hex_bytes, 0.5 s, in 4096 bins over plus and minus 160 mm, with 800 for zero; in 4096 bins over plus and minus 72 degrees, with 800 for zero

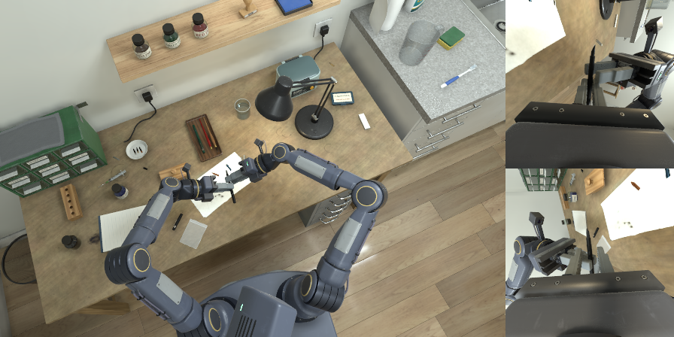R -101 1248 472, -83 50 -23, 49 86 13, 29. L -109 1251 445, 84 50 22, 49 -86 13, 9. Base. Camera 1416, -2 92 38, 100 2 0

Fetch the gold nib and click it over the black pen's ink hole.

7CE84565878B8067F9BDA800800800800800800FFF800800800
